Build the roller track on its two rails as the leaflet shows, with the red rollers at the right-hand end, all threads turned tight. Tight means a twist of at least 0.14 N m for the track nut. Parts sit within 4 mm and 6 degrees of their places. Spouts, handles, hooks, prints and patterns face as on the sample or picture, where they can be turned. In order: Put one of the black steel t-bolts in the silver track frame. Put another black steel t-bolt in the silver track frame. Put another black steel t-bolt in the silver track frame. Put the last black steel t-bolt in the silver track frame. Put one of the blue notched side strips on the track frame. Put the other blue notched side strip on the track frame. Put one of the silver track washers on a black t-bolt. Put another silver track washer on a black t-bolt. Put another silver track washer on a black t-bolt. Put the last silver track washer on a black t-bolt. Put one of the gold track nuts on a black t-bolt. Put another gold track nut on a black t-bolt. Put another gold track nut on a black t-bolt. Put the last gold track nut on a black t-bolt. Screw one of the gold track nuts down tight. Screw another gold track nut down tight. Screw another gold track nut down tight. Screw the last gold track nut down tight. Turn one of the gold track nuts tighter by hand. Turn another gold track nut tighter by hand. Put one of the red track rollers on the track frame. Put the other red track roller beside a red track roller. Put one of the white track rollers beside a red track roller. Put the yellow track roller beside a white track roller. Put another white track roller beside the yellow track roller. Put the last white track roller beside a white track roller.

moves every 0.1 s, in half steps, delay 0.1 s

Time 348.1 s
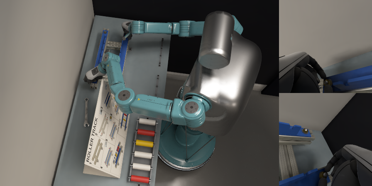C565 R496878521499600500455500590008t517530606i518564608m507544573e580840507 L453878442500600500594500535008t518470607i518436608m507456573e499810384

R497502500500436497500 L499500499500488500500
R499500501500406497500 L500500497500488500500i501505500
R499500501500396500500 L500500500500498500500t500501499i500501499
R499498501499418501500 L497502500500528500500t501495497i501505497m500500498
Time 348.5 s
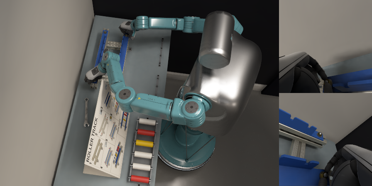C565 R496878522501600500418501558008t517530606i518564608m507544574e586839514 L453878442500600500591500541002t518466607i519441608m507456574e500810385

R499498501499460501500 L497502500499570499500t501489493i502511493m500500497e476484434
L497500500493598499500t502485492i503513492m500500497
R499500499499498501500 L497500500480604501500t501486492i502512493m500500497
L497500500466602510500t501485492i503513493m500500497e486472468
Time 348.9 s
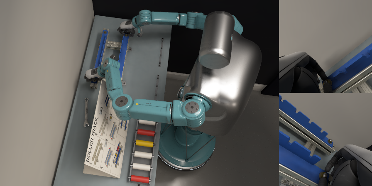C565 R496878521500600500406500534008t517530606i518564608m507544574e591836520 L452878442499600496599500490002t518466606i518442607m507456571e496808375

L497500503458598521500t501486493i503512494m500500497
L497500500465574520500t500487493m500500497
R500500500 L499500499482536511500t500488493i500510494m500500497
L500502500494510503500t501489494i494508496m500500497
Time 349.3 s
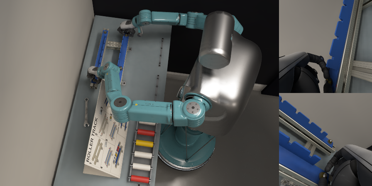C565 R495878521500600500406500533008t517530606i518564608m507544574e591836520 L451877442480595477576500435001t517466607i527444607m507456568e494803371

Li495508496m500500497
Lt502491495i501508495m500500497
Rt501505500i501495500 L496500496499502501500t501495498i501504498m500500499
L496500499497506503500t499500500i500501500m500500502
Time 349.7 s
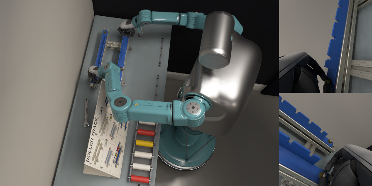C565 R496878522500600500406500533008t517530606i518564608m507544574e591836520 L452878442479595476575500434001t517466606i518442608m507456564e494803371

R501502499501500499500t500504500i500495500 Lt499501500i500499500
Rt500500499i500499499 L497502497503494497500t499502500i500498500
R499504499t501504497i501495497m500500498 L497502497514472488500t500503500i500497500
R499510499t501509495i502491494m500500497 L499502499529440481500t500503500i500497500e504512501
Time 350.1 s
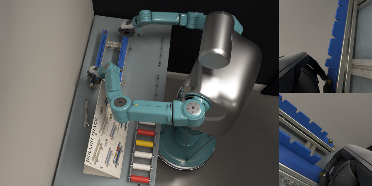C565 R496878521500600500406500533003t518534606i518559608m507544574e591836520 L451878442480595477576500435004t517467606i518441608m507456566e494803371

R500510500t501510494i502490494m500500497 L500500497537418480500t500503500i500497500
R500510500t501512495i502490495m500500497 L501502499538408486500t500501500i499497500m500500502
Rt501511496i502490496m500500497 L500502497527402495500m500501505e514522538
Rt501510496i501491496m500500497 L503502500514400499500t501499500m500500506
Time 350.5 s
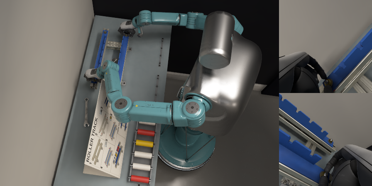C565 R496879522500600500406500533002t518534606i519558607m507544570e591836520 L452878442500600497599500490008t517470606i518437608m507456567e496807372

Rm500500497 L503500503504420501500m499500505
Rt501508497i501494497m500500497 L501500501500460500500
Rm500500497 Lm500500502
Rm500500497
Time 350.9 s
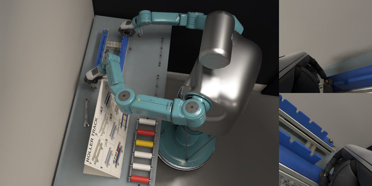C565 R496879522500600500406500533002t518534606i518558607m507544566e591836520 L453878442500600501594500535008t518470606i518436608m506457573e499810383

Rm500500497 Lm500500501
hold
Rm500501499 L499502501
hold
L497502503
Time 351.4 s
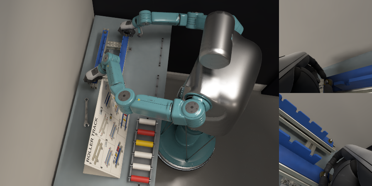C565 R496879522500600500406500533003t518534606i519558607m507544563e591836520 L453878442500600500594500534008t518470606i518436608m506457574e499810383

hold
L499502501
hold
Rt501510495i501492496 Lt500497500i500503500
Rt502515492i502487493 Lt500495500i501505500
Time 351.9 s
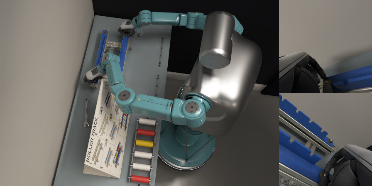C565 R496879522500600500406500533003t518534606i519558607m507545563e591836520 L453878442500600500594500534008t518470606i518436608m506457574e499810384

Rt502517491i503486492 Li501505500
Rt502518490i502485491 Lt500499500
Lt500499498i500503497m500500499
Lt501492495i501508494m500500497
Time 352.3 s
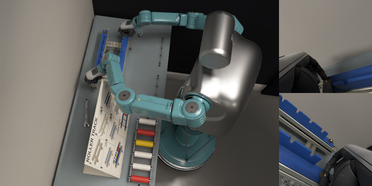C565 R496879521500600500406500533003t517534606i518558607m507545563e591836520 L453878442500600500594500534002t518467607i519441608m506457574e499810384

R501508501499502499500 Lt502486492i503512492
R501508501500510500500 L500500500500496500500i502511494m500500497
R501506501500520500500 L500500500500494500500t502486493i501512494m500500497
R500506500499524499500 L499502501499504501500m500500497
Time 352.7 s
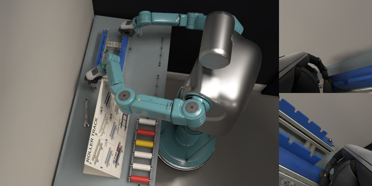C565 R496879521499600500408499538002t517534606i518558607m507545563e591836519 L453878442500600500593500536001t518466606i521442607m506457570e499810384

R500506500500524497500 L500502500497520500500t502487493i499511494m500500497
R500506500501526499500 L496502502499552499500t502488494i495509495m500500497e483488454
R500506500500526500500 L496504502496582499500t503489494m500500497
R501506501500526500500 L496504499485594502500t503489494i502509495m500500497
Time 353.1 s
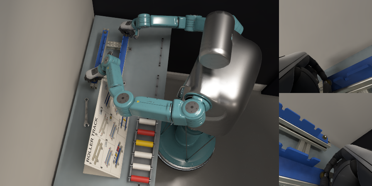C565 R496879521500600500416500554002t516534606i518558607m507545563e589838516 L452878442500600499599500511001t517466606i518442607m506457566e498809380

R503506500500526497500 L497502500472594507500t502490495i501508496e486476465
R503506500500526497500e487502491 L496502502462590514500m500499498
R503506500500526500500 L499502501461582521500t501491495i501507497
R503506500500526500500 L497502500474552517500m500499499
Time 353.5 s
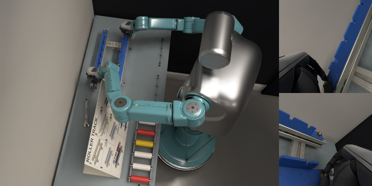C565 R496879521500600500427500568002t515534606i518558607m507545563e587839514 L452878442487597481585501447002t519466607i518443607m506456564e495805372

R503506500499526499500 Li501506497
R503506500500526497500
R501506499501526499500 L497502497500500500500
R501506499500528500500
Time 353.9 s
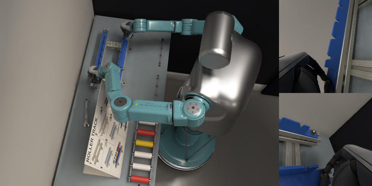C565 R496879521500600500440500580002t515534606i518558607m507545563e584840511 L452878442479595476575500434002t519466606i518443607m506455563e494803371

R503506500499528499500
R503506500499526499500
R503506500500526497500
R503506500501528499500t507518490i503485492
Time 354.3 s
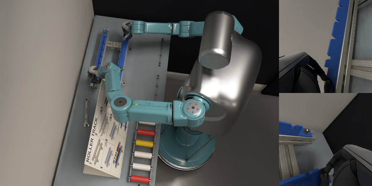C565 R496879521500600500456500590002t514534606i518559607m507545563e580840507 L452878442479595476575500434002t519466606i518442607m506455563e494803371

R504506498500528500500
R503506500500528500500
R501508499499524499500
R500508497499516499500
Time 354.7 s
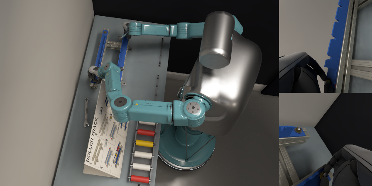C565 R496879521500600500474500596002t515534606i519559607m507545563e576839503 L452878442478595476575500434002t519466606i518442607m506455563e494803371

hold
hold
R499502499500498500500t506514492i502488494 L496502499499504501500t499493496i501505498
R499500499500496500500t502505498i500496498 L496502499497506503500t499498499i500502500
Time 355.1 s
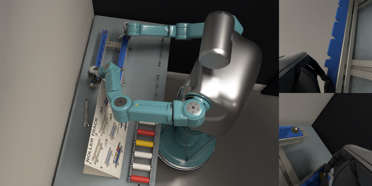C565 R496879521500600500478500597002t514534606i519559607m507545563e575839502 L452878442478595476575500434002t519466606i518442607m506455563e494803371

R499498499499496499500t500499500i500501500 L497502497500500500500t500501500i500499500
R499498499499496499500t500498500 L497502497505486494500t500502500
R499500499501490499500t500497500i500502500 L497502497522456485500t501503501i500498500
R500502500501486499500t500497500i500502500 L500502497536428479500t500503500i499497500e504516504
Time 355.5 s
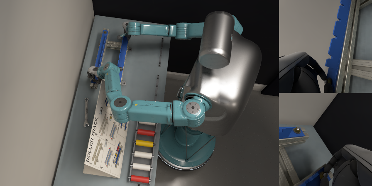C565 R496878521500600499474501596004t514533606i518560608m507545563e575839502 L451878442482596478579500438004t519468606i518441607m506455563e494803371

R500500500500490500500i500503500 L500502497539412482500t500503501
Rm500500501 L501500499532404489500t500502500i500498500
Rt502499500m500499505 L503502500518400498500t499500500i500498500m500501502
Ri499501500m500500506 L503500500507406501500m500501504e523514576
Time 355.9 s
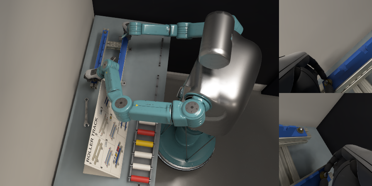C565 R496878521500600500468500595008t514531606i518563608m507545564e577839504 L452878442500600498600500500009t519471607i518439607m506455563e496808373

Rt502500500m500500506 L504500501501440501500m500500506
Rm500500506 Lm500500506
Rt501500500 Lm500500506
Rm499499503 Lm500500505
